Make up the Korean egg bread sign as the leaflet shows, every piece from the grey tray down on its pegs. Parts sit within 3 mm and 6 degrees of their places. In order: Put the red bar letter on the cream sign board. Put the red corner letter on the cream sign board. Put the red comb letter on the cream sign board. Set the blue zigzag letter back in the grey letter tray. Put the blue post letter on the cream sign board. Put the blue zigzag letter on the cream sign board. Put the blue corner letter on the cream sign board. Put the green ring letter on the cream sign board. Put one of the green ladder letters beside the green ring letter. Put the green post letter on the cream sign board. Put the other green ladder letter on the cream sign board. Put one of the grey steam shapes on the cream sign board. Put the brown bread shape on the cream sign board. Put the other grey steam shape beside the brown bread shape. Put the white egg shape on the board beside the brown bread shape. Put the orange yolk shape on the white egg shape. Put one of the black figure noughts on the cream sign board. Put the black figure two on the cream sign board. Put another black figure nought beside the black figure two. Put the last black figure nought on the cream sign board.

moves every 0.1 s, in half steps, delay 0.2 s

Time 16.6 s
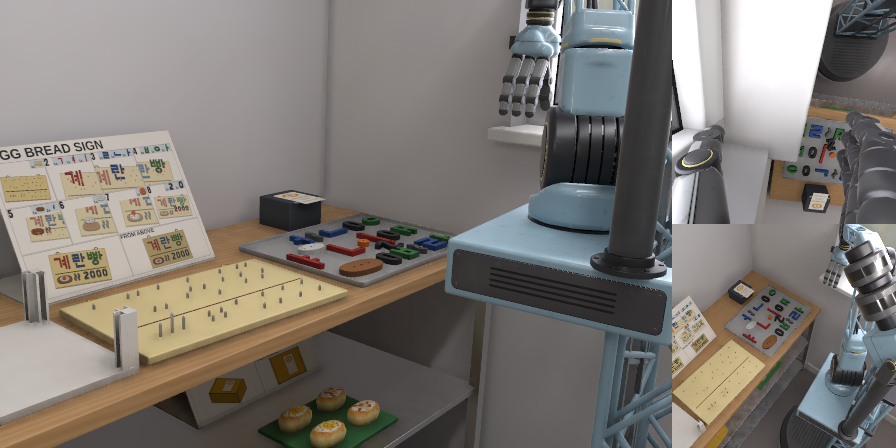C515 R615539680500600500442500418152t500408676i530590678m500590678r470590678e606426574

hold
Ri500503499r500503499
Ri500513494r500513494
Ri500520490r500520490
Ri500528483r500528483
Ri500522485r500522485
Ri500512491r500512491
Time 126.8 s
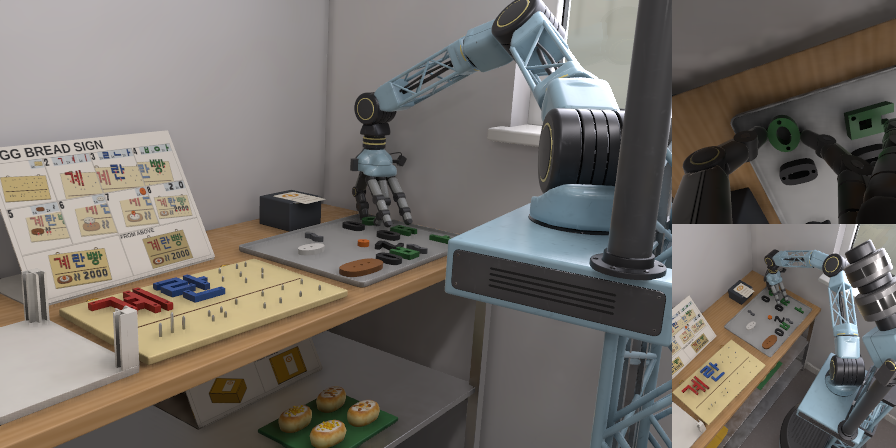C515 R528617722500600500549500413042t500466676i530624657m500532678r470625657e601499647

Rr500493506
Ri500492506r500494505
R500494500i500492506r500495504
R500476500i500492506r500495504
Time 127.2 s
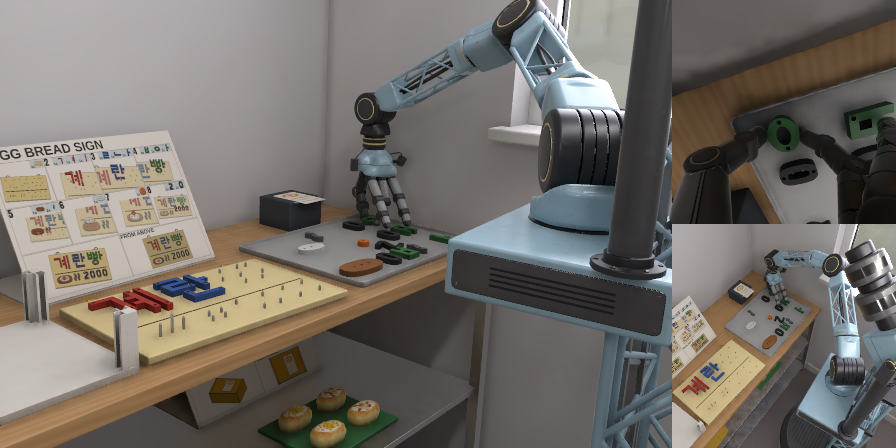C515 R528617722500600500549500413041t500466675i530616664m500531678r470618663e601499647

R495454489
R486436471i500495503r500497502
R472438442
R458454413
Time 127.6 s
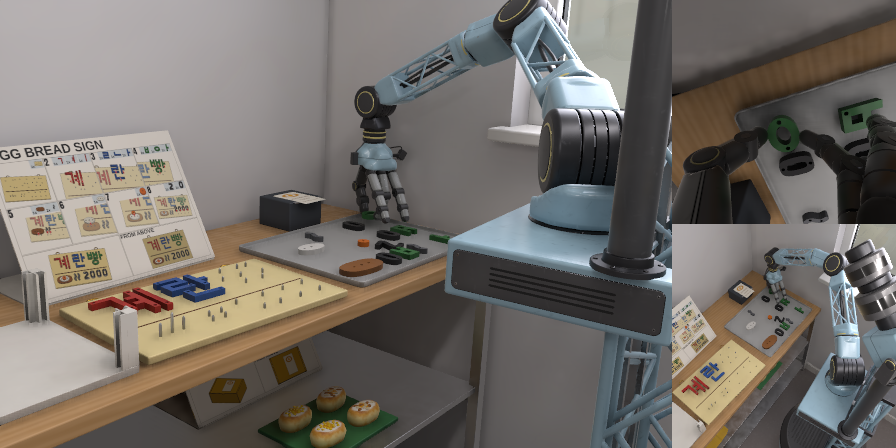C515 R527610720500600500549500413041t500466675i530610669m500531678r470614666e602493644

R447476390500502500500r500498501e492440470
R441490381
R442498380r500497502
R442500380r500497502
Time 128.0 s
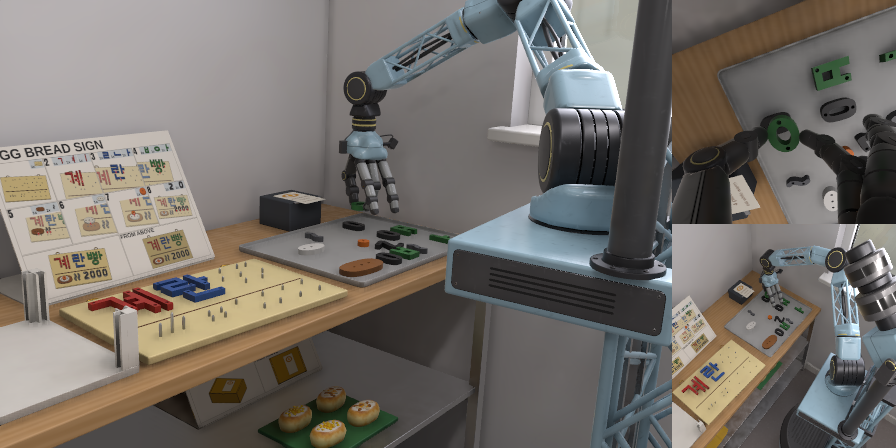C515 R518603700500600501548501412041t500466675i530608669m500531678r470611667e600480638

R442500380498502499500
R441500381e464464475
R440500380
R442500380
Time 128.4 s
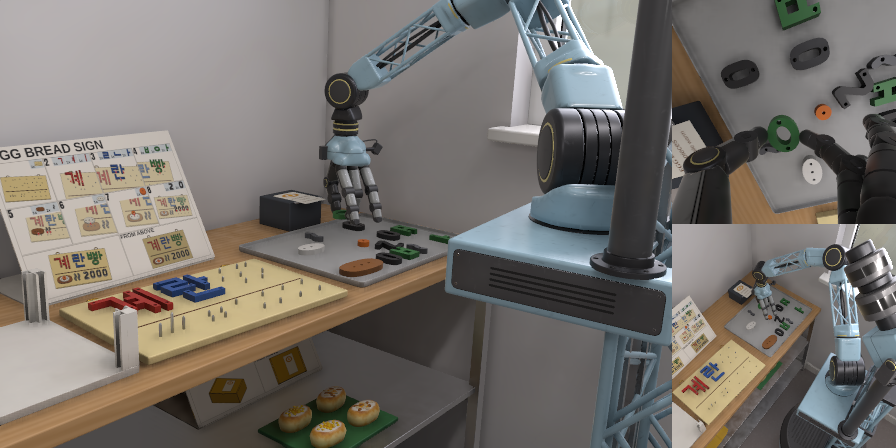C515 R506603676500600501547501412041t500466675i530608669m500531678r470609669e593471632

R442500380499502502500
R440500380
R441500381
R442500380498502499500e446482472
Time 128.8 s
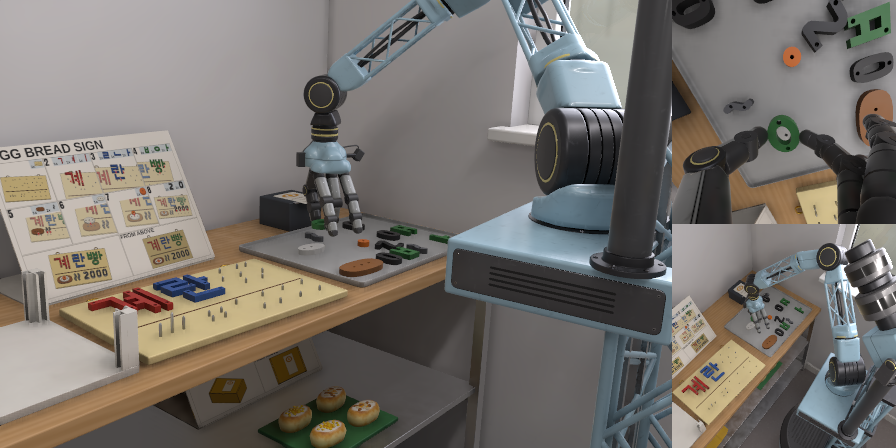C515 R494604652500600501546501411041t500466675i530608669m500531678r470609669e583464625

R442500380
R441500378
R440500380499500502500
R442498380
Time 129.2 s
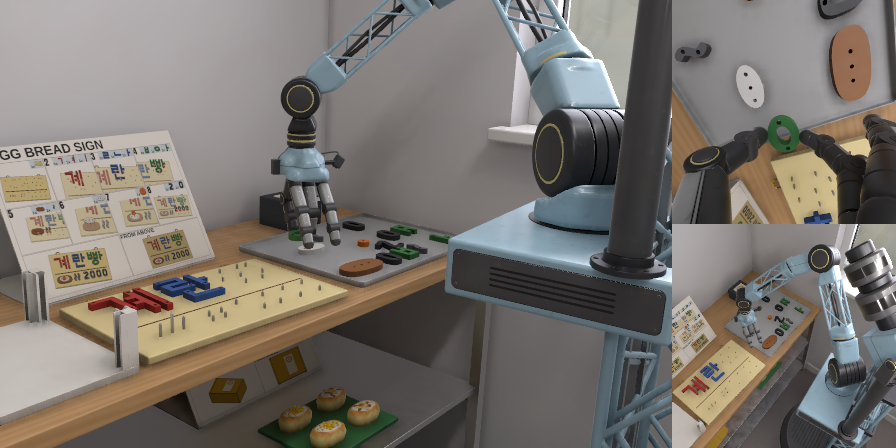C515 R483604628500600501545501411041t500466675i530608669m500531678r470609669e571460619

R445500386499502502500
R449506391
R455512408e443506477
R462518425e450512485
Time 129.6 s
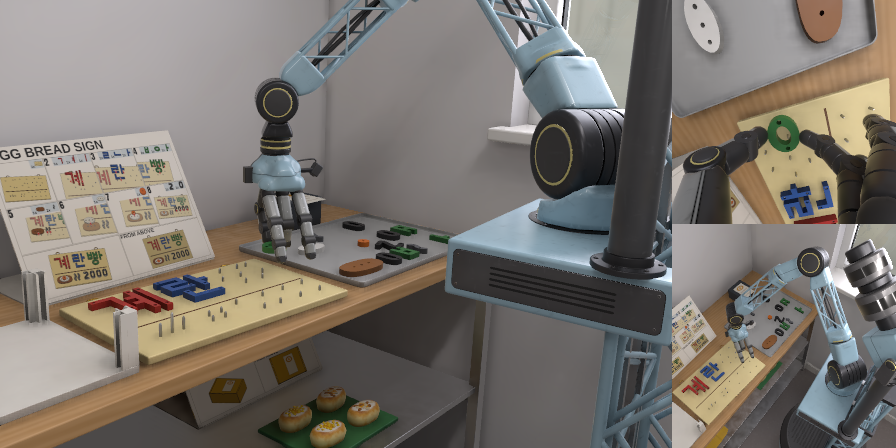C515 R472604605500600501544501410041t500466675i530608669m500531678r470609669e557457611

R475524448e459516493
R486530471
R495524489
hold
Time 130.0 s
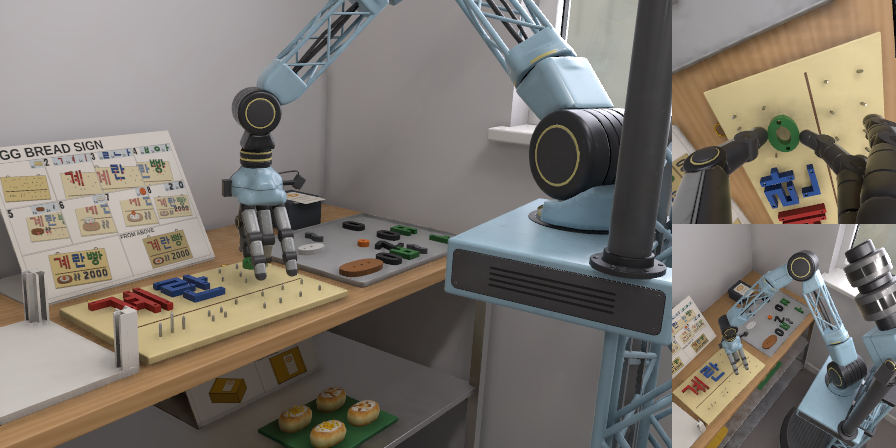C515 R466609593500600501544501410041t500466675i530608669m500531678r470609669e548460609

R500502500500500500500
hold
hold
R503502499
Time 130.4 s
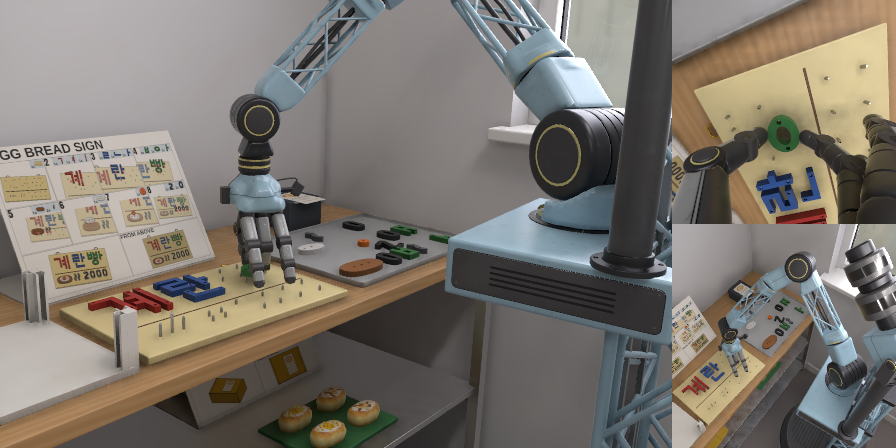C515 R466610593500600501544501410041t500466675i530608669m500531678r470609669e547461609

R504506498498500499500
R504508498
R500510500
R500510500
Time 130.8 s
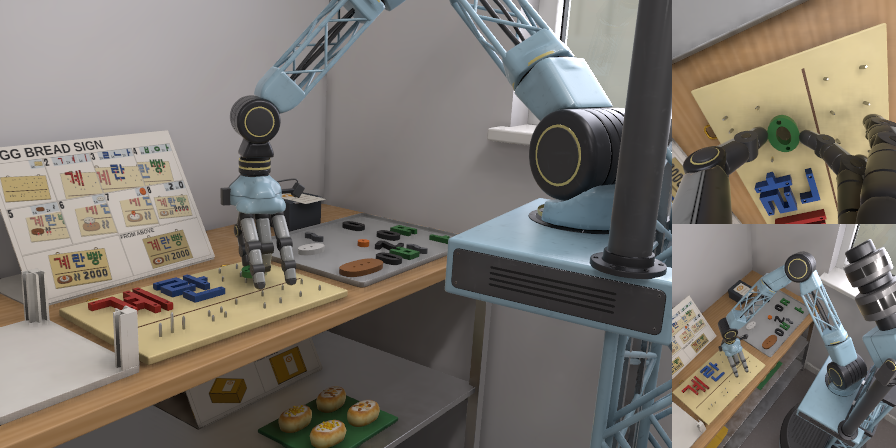C515 R466611592500600500544500410041t500466675i530608669m500531678r470609669e547461609

R500510500
R500510500
R500508500
hold
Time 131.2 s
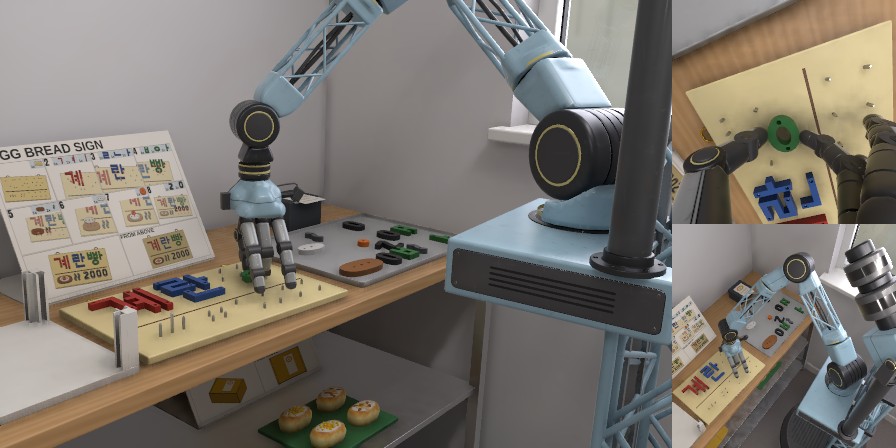C515 R466613592500600500544500410041t500466675i530608669m500531678r470609669e546462610

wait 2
R500498500t500501500m500499500
Rt500499500m500501500
hold
Rt500499500m500501500
R500498500t500498500m500501500
R500490500t500497500m500503500
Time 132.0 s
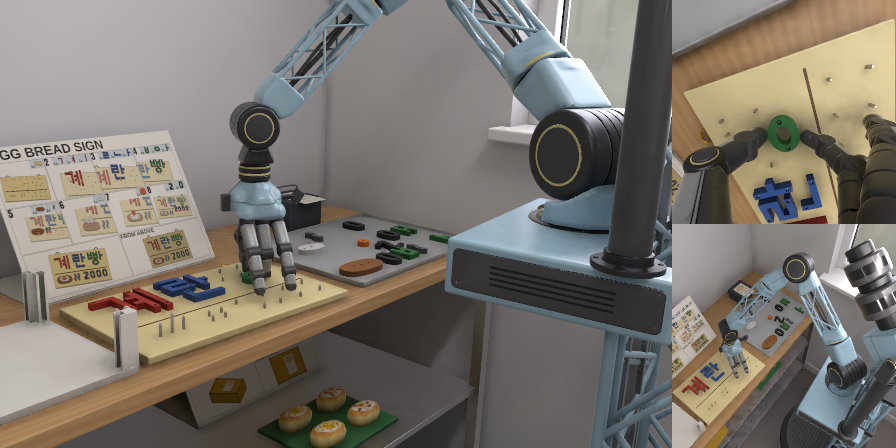C515 R466614592500600500544500410043t500465676i530608669m500532678r470609669e546463610

R501480498i500502499r500502499
R501472498i500509494m500503500r500509494
R502468501t500498500i500513491r500512491
R502478501i500512491r500511491
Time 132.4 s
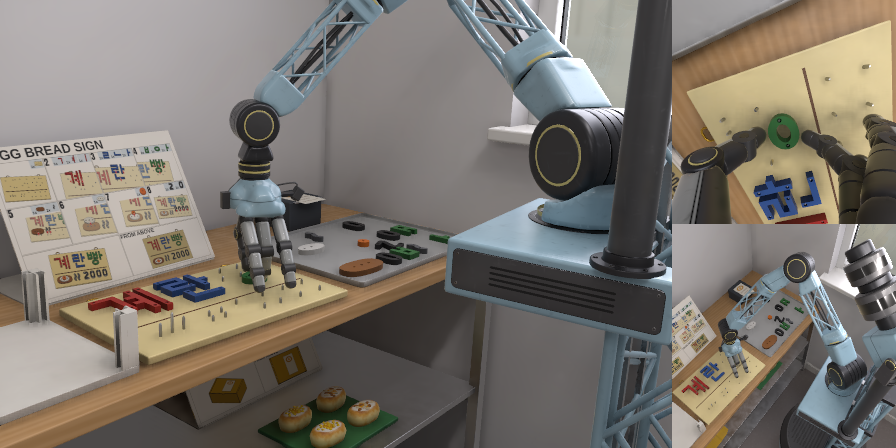C515 R466611592500600500544500410048t500463676i530609669m500535678r470610668e548461609

R500490500i500508493r500508493
Ri500505496
hold
hold
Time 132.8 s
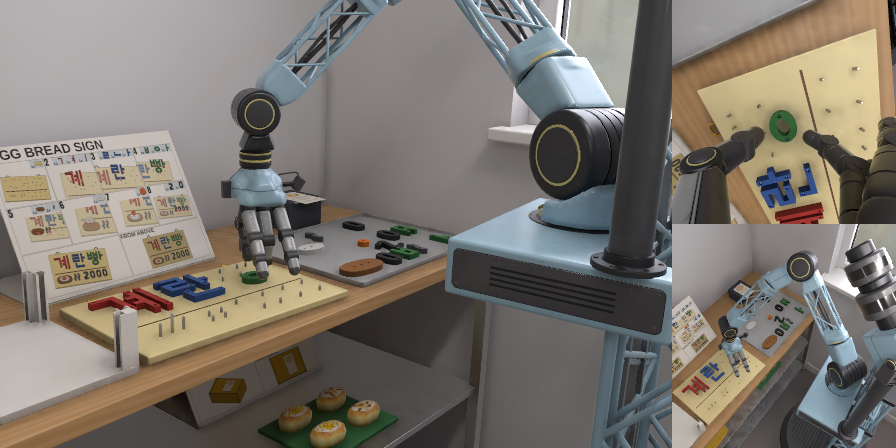C515 R466608592500600500544500410051t500462676i530622659m500536678r470622659e549459608

R502484504t500503500m500497500r500501499
R509472511500504500500t500502500m500496500r500499501
R526472535500510500500t500501500m500499500r500501499
R547486562500518500500m500499500
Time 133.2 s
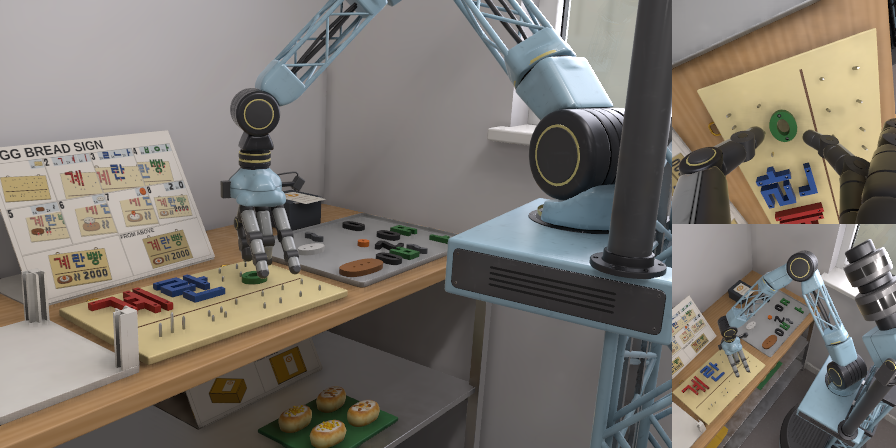C515 R466606593500600500544500410049t500463676i530624657m500535678r470624657e551458608

R564496586500526500500t500504500i500498502m500495499r500497503
R575498599500530500500t500501500i500500499m500499500r500501500e570488519
R581500605500532500500t500502500m500497500r500500501
R581500608500534500500t500500501i500502498m500502500r500501499
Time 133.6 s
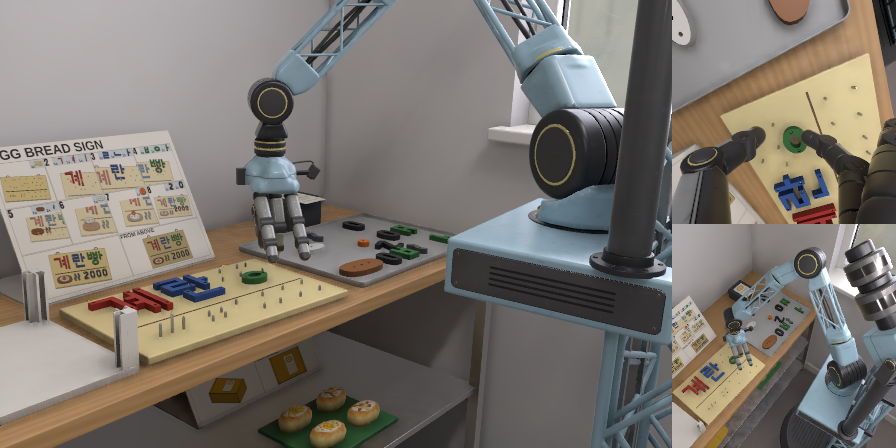C515 R476603606500600500531500405044t500464676i530624658m500531678r470624658e562454610

R581500608500534500500i500503497m500502500
R580500606500532500500i500503497
R579500606500532500500i500505496
R579500606501532498500t500500499i500503497
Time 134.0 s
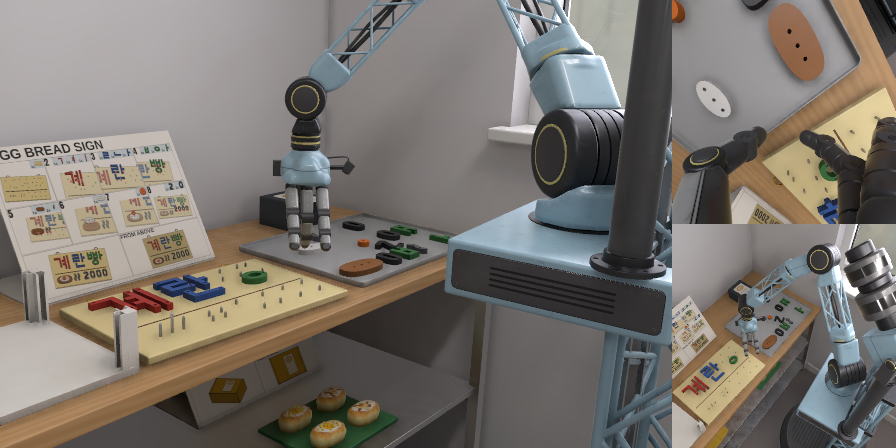C515 R492603627500600500508500400044t500465676i530621661m500532678r470624657e576453613

R581500605501532498500e555506519
R581500605500532500500i500505496
R582500606500534500500i500503497
R579500606501534498500
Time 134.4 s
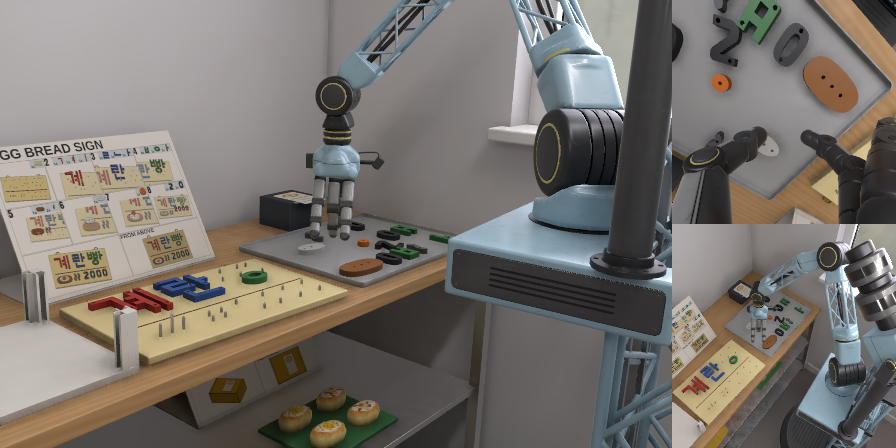C515 R508603648500600500486500401045t500465676i530619662m500533678r470624657e587454617

R578500605501532498500i500505496
R580500606503532499500i500503497
R582500606502532501500
R580500602502532501500i500505496e542526524
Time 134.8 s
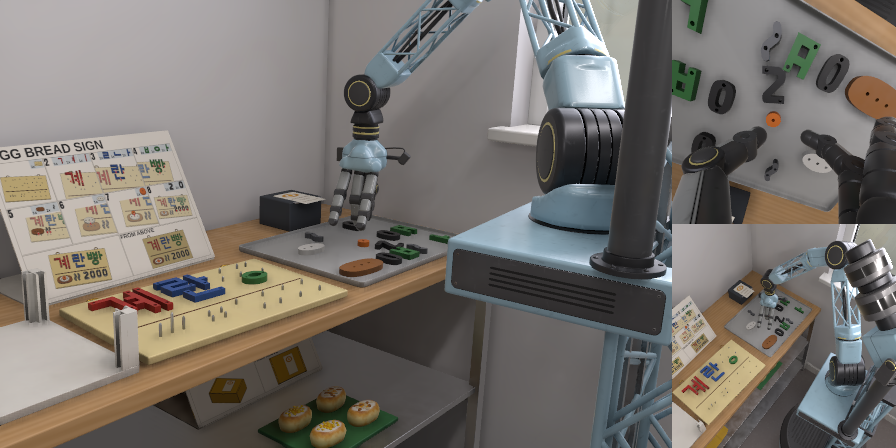C515 R524603670500600499463499407045t500465675i530621661m500533678r470624657e596457621

R574502597500530500500i500503497e536530525
R568508588501528498500e527530524
R555516572501522498500i500505496
R542524556503518499500i500503497
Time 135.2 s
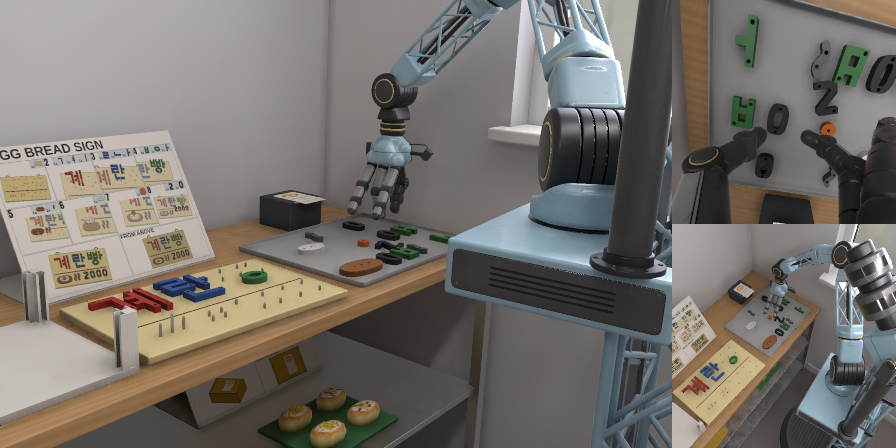C515 R540604690499600499444499417045t500465675i530620661m500533678r470624657e603463626

R526530535
R513528516501504498500i500505496
R502518504i500505496
hold
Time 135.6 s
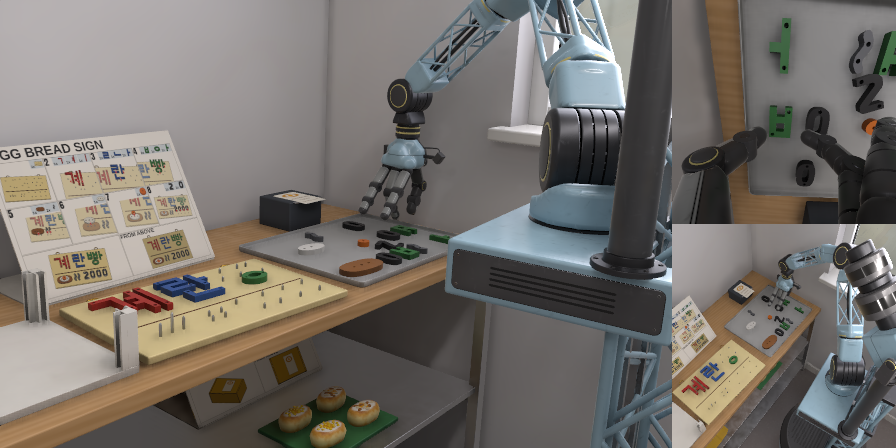C515 R548609700500600499436499424045t500465675i530619662m500533678r470624657e605468630

R498500499502500501500i500504497
hold
hold
R502510501500502500500
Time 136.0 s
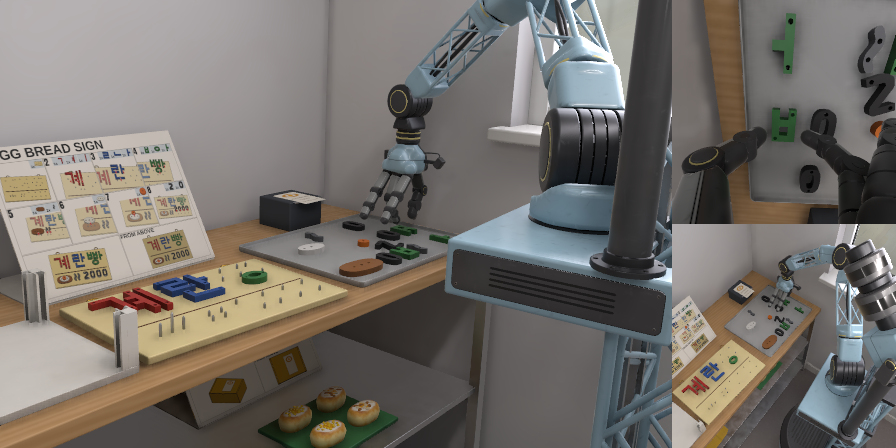C515 R548610700500600500435500424045t500465675i530624657m500533678r470624657e605468630

R505520503
R506530502
R502530501
R498524499
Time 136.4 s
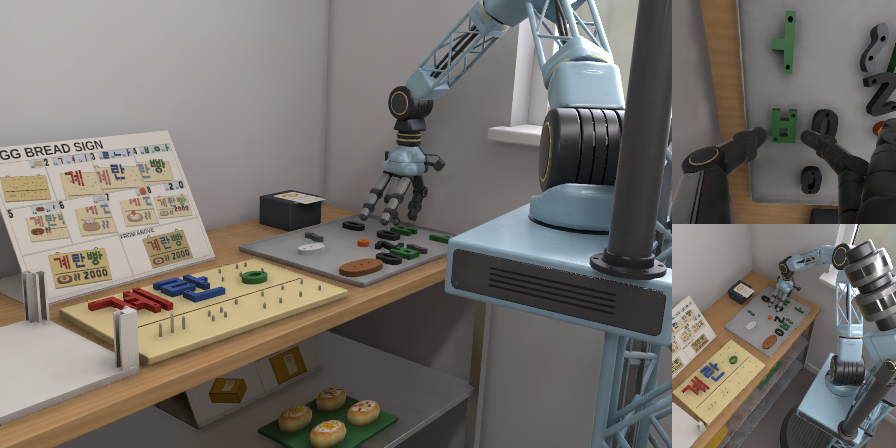C515 R548613701500600500435500424045t500465675i530624658m500533678r470624657e605470631

R498518499
hold
hold
R500502500
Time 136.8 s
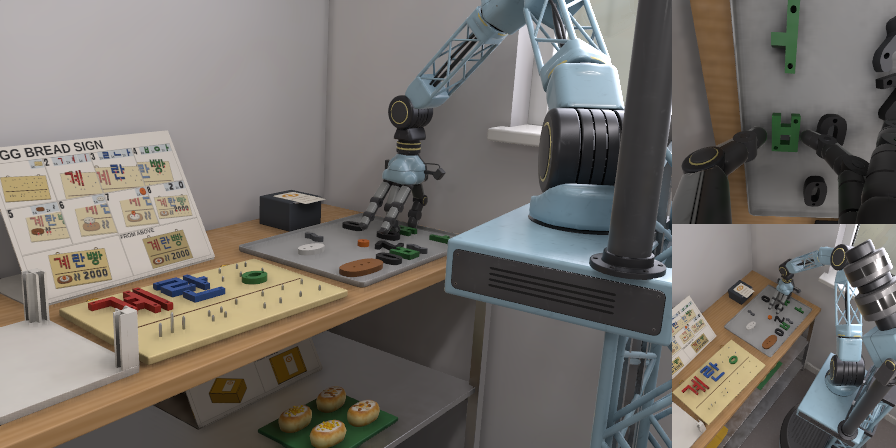C515 R548617701500600500435500424045t500465675i530624658m500533678r470624657e604472633

Rm500500501
Rt500500501
Rt500502501m500498501
Rt500504500m500495500
Rt500505500
Rt500506500m500495500
Rm500495500
Rt500502500m500499500
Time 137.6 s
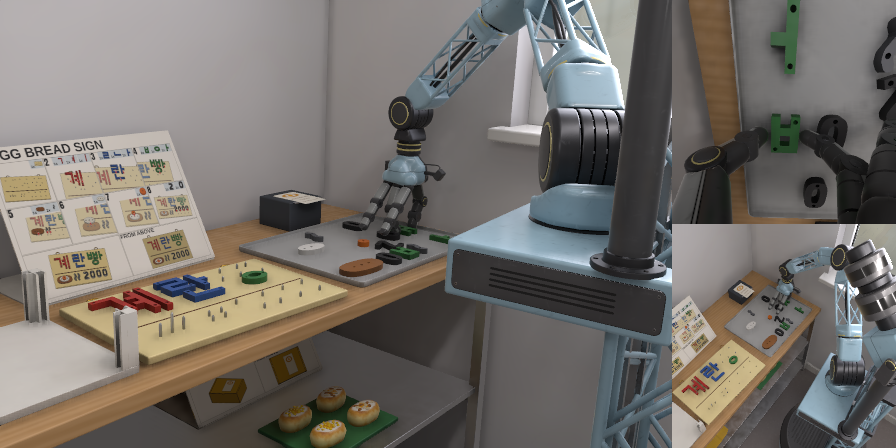C515 R548617701500600500435500424038t500468676i530624658m500529678r470624657e604472633

Rt500503499i500499500m500495499r500498502
Ri500496503r500494505
Rt500504499i500495504m500494499r500493506
Ri500497502r500494505
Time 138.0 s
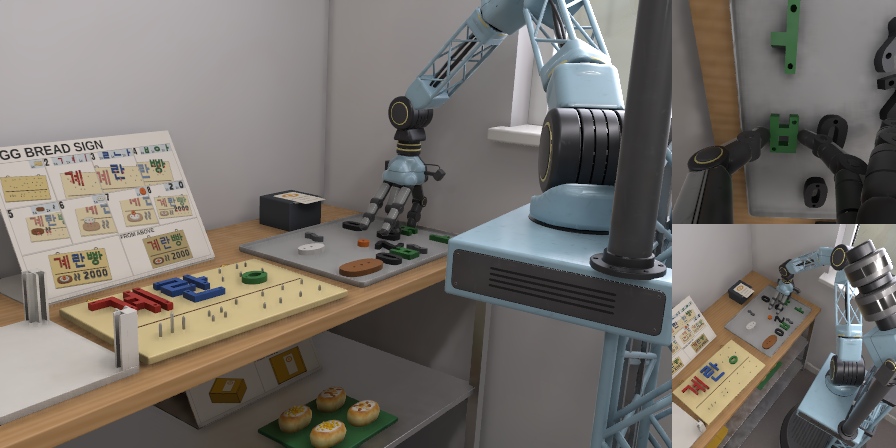C515 R548617701500600500435500424035t500470676i530620661m500528678r470623659e604472633

R500492500r500494505
R500474500i500501499
R493452493499508502500
R482436477499522502500r500500499
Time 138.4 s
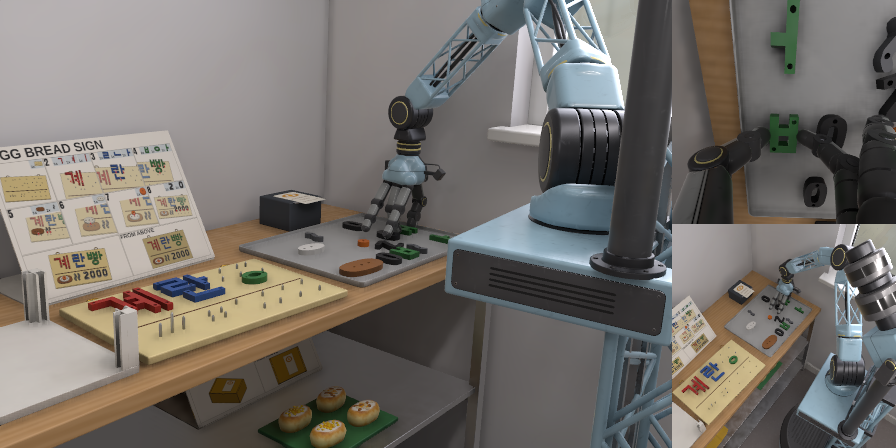C515 R548615701500600500435500424034t500470676i530611668m500527678r470615665e604471632

R463440459500540500500
R443458441500556500500
R431476430498566499500
R429490426498568499500
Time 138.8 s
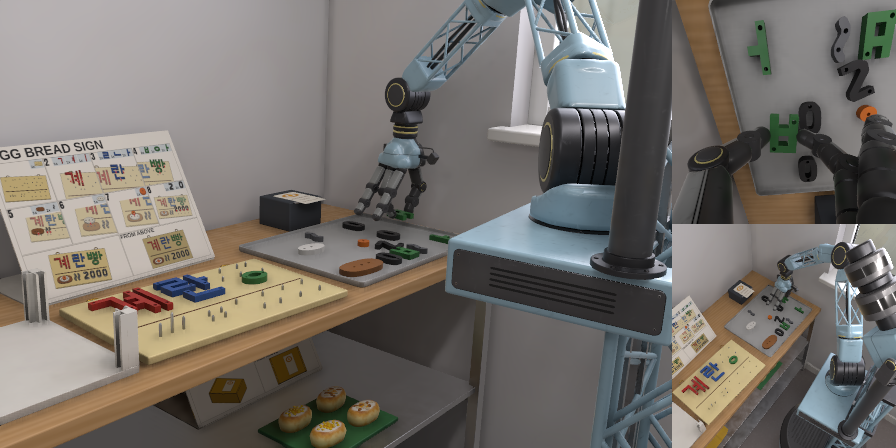C515 R542604693499600500418499443034t500470676i530611668m500527678r470611668e599461624

R428496425498570499500
R428498425499570502500e433472463
R429498426499570502500e434474462
R430500425499568502500e434476459
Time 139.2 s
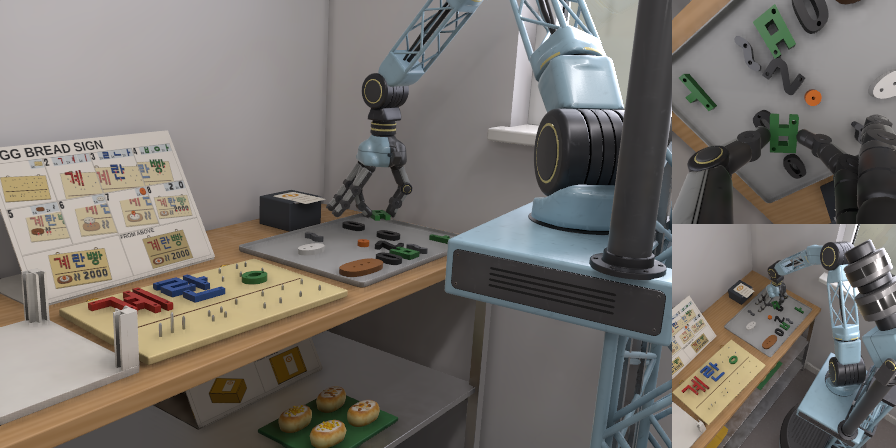C515 R527603679499600500401499488034t500470676i530611668m500527678r470610669e584454616

R428500425500568500500e429478455
R429500424498568499500
R429498426498570499500
R428498425499570502500
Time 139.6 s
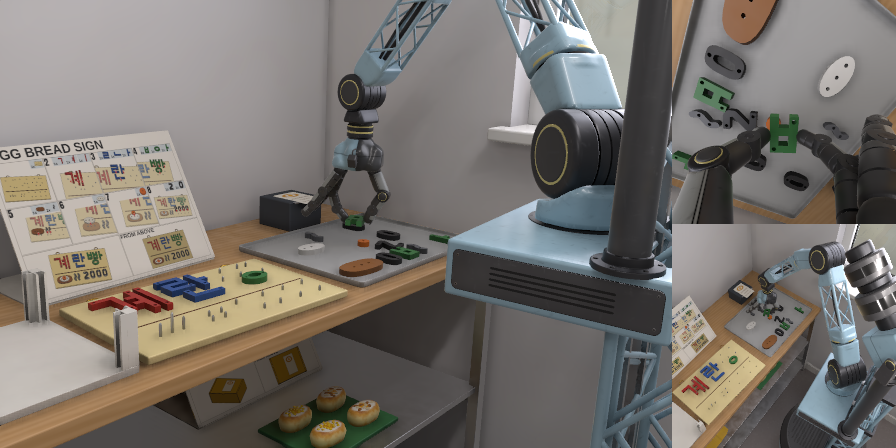C515 R513603664499600500407499536034t500470676i530611668m500527678r470610669e570450607

R428500425500568500500
R429500424500568500500
R428500425500570500500
R429500424499570502500
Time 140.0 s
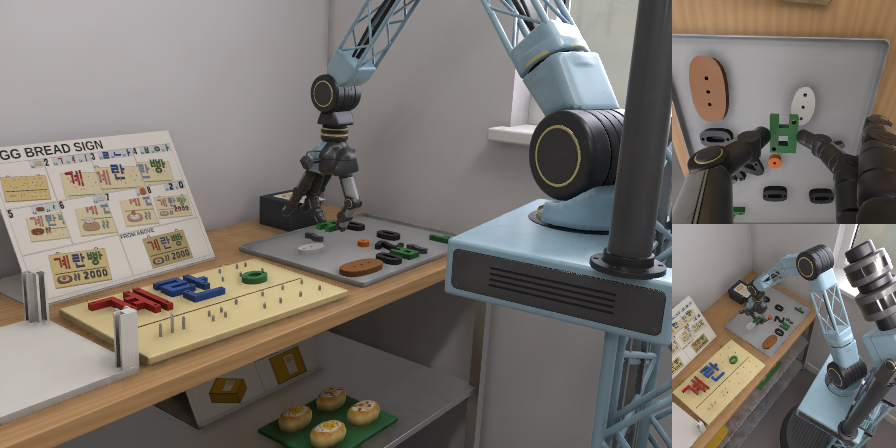C515 R499603649500600500435499576034t500470676i530611668m500527678r470610669e555447597

R430498425499570502500
R430498425500568500500
R428500425498568499500
R426500424498568499500
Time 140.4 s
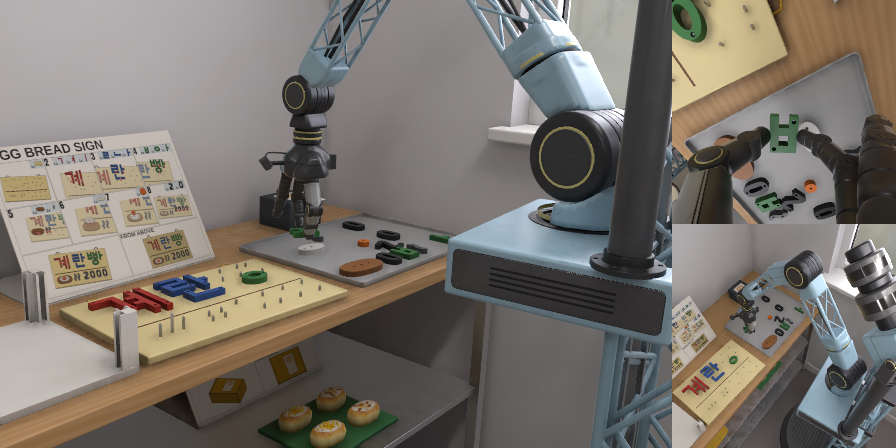C515 R485603634500600500478499598034t500470676i530611668m500527678r470610669e543446585

R429500427500570500500
R430500425500570500500
R432502426500568500500
R435506433500562500500e454512446
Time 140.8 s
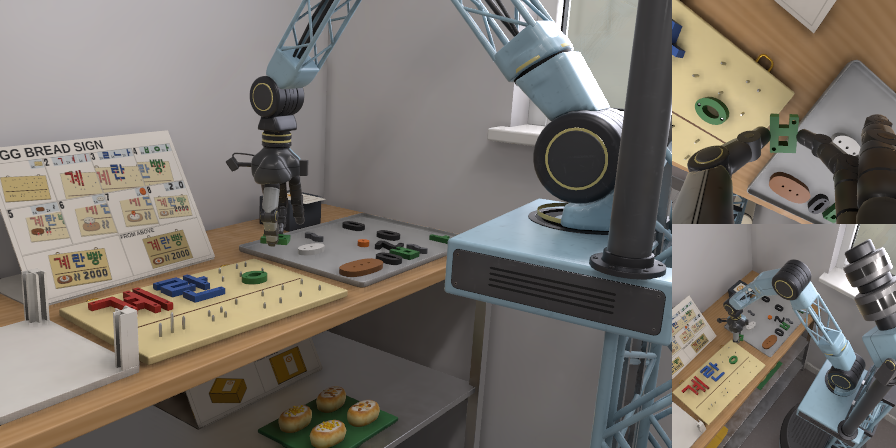C515 R471603619500600500527500596034t500470676i530611668m500527678r470610669e531447572

R445512442500554500500
R455518452499546502500
R467524467499534502500
R480530479500520500500
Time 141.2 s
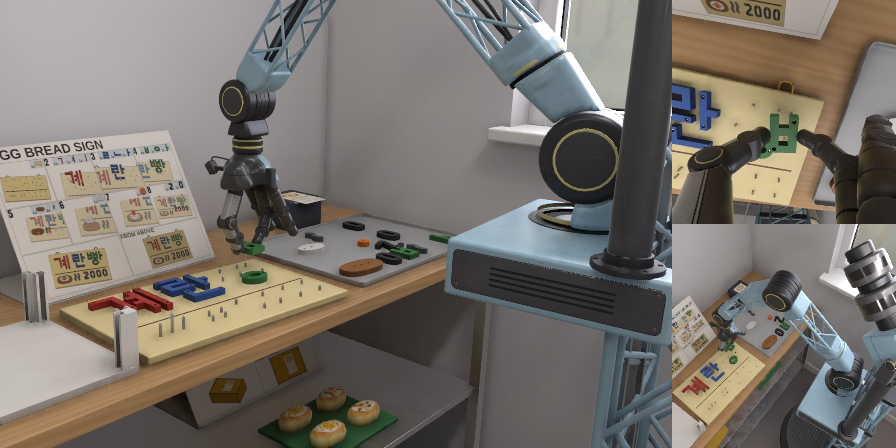C515 R459605607500600500562500578034t500470676i530611668m500527678r470610669e522450563

R491524492
R498512499502502501500
R500502500
hold
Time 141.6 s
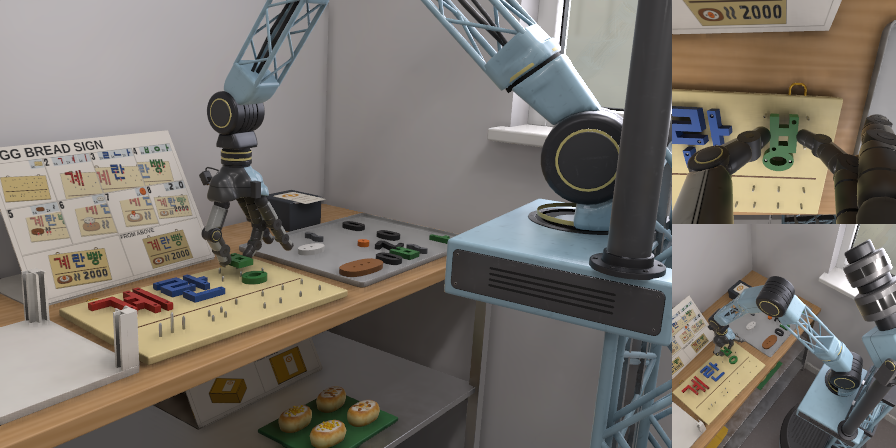C515 R456610605501600500569500572034t500470676i530611668m500527678r470610669e518453561

hold
R503504499
R508508499497502500500
R507510497
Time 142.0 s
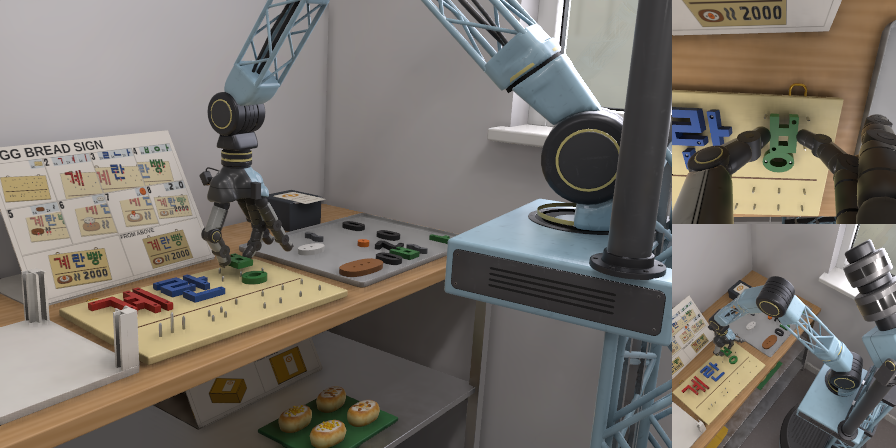C515 R457610605500600500569500572034t500470676i530611668m500527678r470610669e518453561

R506512499
R502512501
R502512501
R500512500
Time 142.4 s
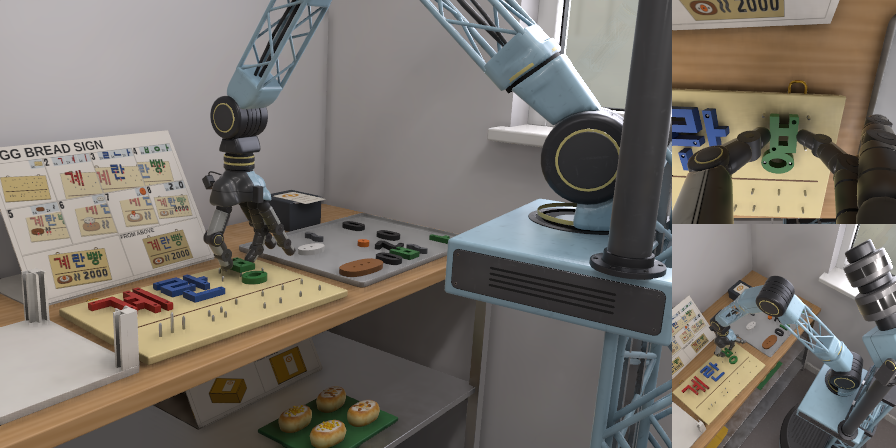C515 R458612604500600499570501572034t500470676i530611668m500527678r470610669e517454562

R500510500
R500506500
hold
hold
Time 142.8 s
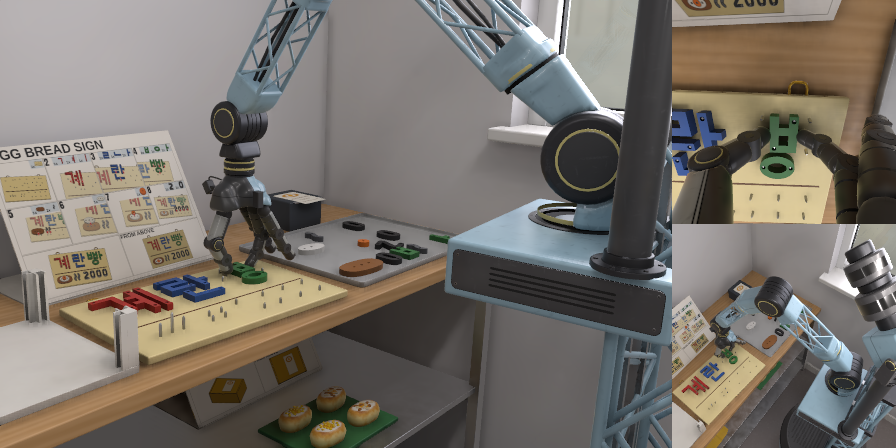C515 R458614604500600499570501572034t500470676i530611668m500527678r470610669e517455563

Rt500502499i500502498m500497499r500503498
R500500500t500501500i500501500m500500501r500501500
Rt500499500m500501500
hold
Rt500499500i500501500m500501500r500499501
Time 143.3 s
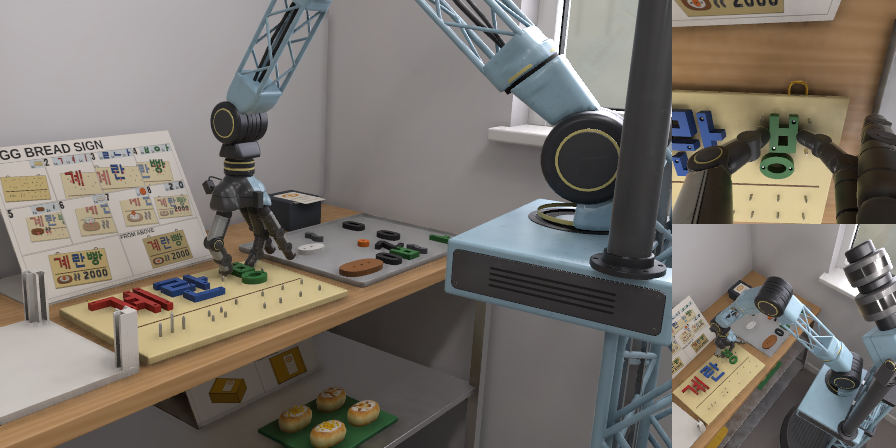C515 R458614604500600499570501572035t500469676i530610669m500528678r470610669e517455562

R500498500t500498500m500502500r500500501
R500490500t500495500m500506500
R500480500
R500470500t500498500i500506495r500507495
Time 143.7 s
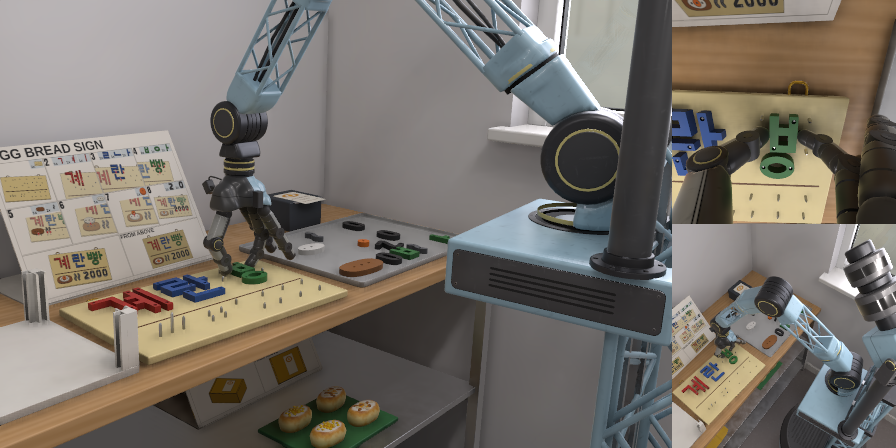C515 R457614604500600499570501572040t500467676i530611669m500530678r470609670e517454562

R500468500i500511492m500501500r500507495
R500478500r500513490
Ri500507494r500510492
R500498500i500505496r500506495
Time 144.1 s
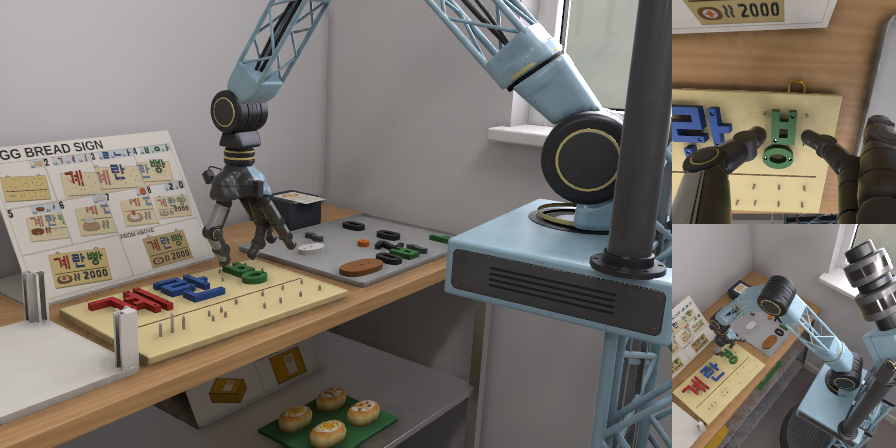C515 R458608604500600499570501572046t500464676i530616664m500533678r470615665e519451561

Ri500505496r500505495
Ri500509492
R503492502t500504500i500506495m500496500
R507478505500498500500t500508500m500493500r500502498
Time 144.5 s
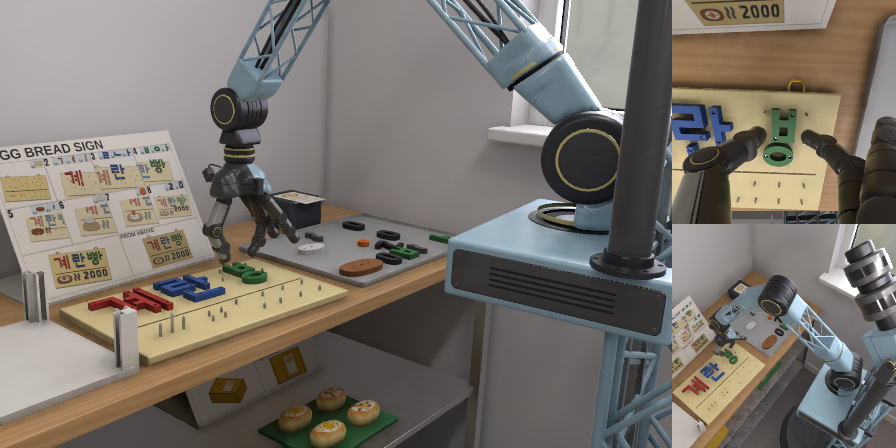C515 R458608604500600499570501572046t500464676i530621660m500533678r470623659e520451561

R525470517500490500500t500511500m500490500
R553478537500478500500t500504500m500497500
R581492559500468500500t500504499i500499501m500494499r500497503
R601498572500460500500t500502500i500500499m500498500r500501500
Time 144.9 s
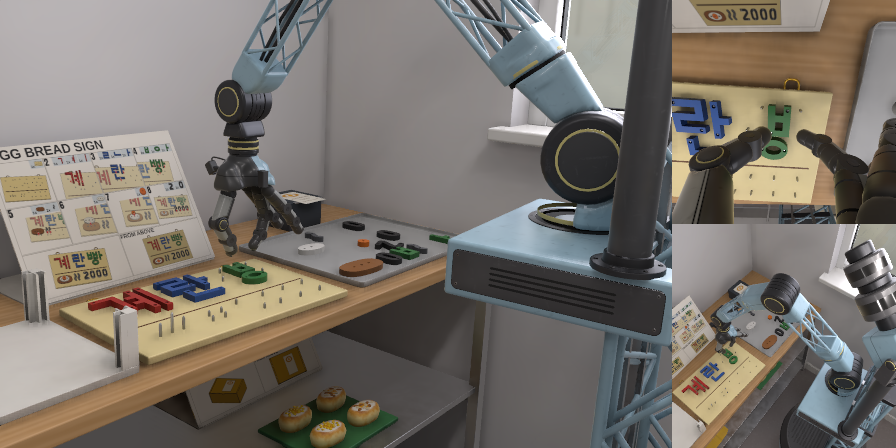C515 R462604608500600499564500576029t500473676i530624657m500525678r470624657e524448562

R610498576500456500500t500505500m500495500
R613498579500456500500t500503499i500499500m500497499r500499500
R613500579501456498500t500501500i500503497m500499500r500500499
R612500580501456498500t500501500m500499500r500501500e570488561
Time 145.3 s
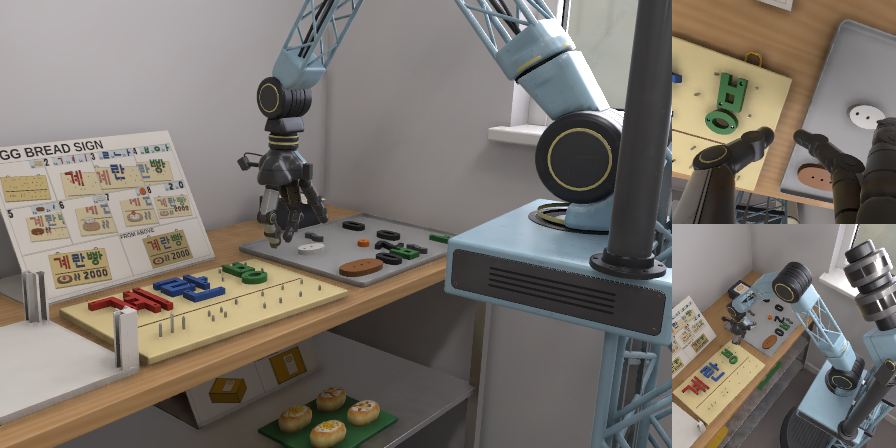C515 R483603622500600499539501592022t500476676i530620661m500522678r470624657e537444573

R612500580500456500500t500503499i500503497m500495499r500498502
R617500581500456500500t500501500i500505495m500499500r500501500
R615500580500456500500t500502500i500505496m500498500r500500501
R612498578501454498500t500500501m500501501r500501499
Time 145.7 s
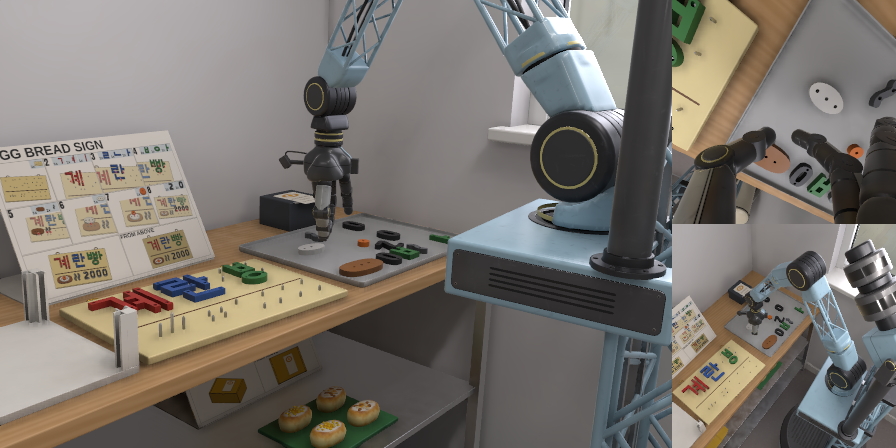C515 R506603638500600500509500600018t500478675i530618662m500519677r470623658e551441585

R611498579501454498500i500503497
R615500580501456498500i500504496r500501499
R613500579500456500500
R613500579500456500500
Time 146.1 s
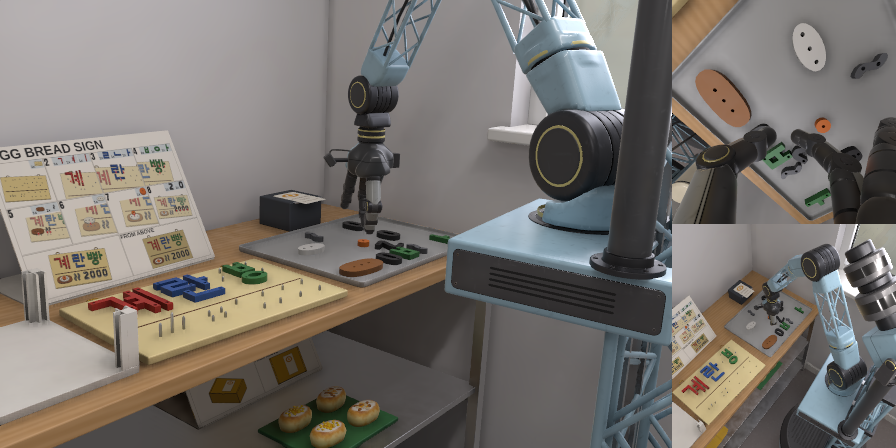C515 R528603654500600500477500597019t500478676i530620661m500520678r470624657e566441595

R613500579501456498500
R612500578501456498500
R608502575501456498500
R602502574500460500500e579520540
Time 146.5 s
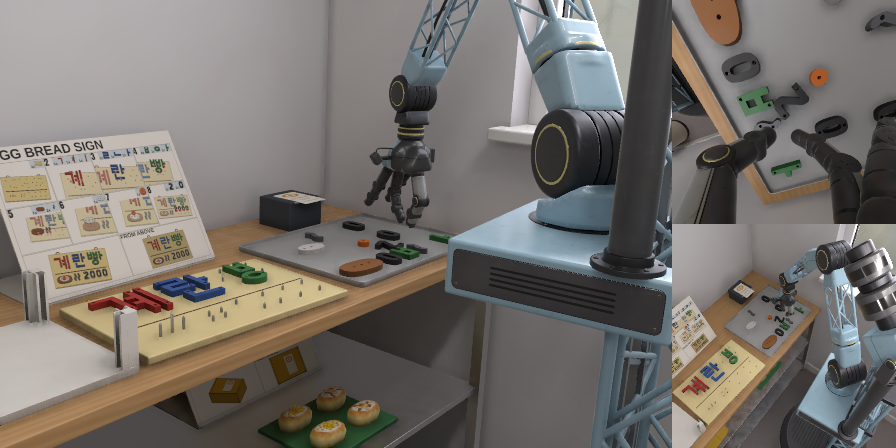C515 R551603669500600500448500585019t500478676i530621661m500520678r470625657e581444603

R590510563500466500500
R574518551500472500500
R551524535501478498500
R528528519501488498500
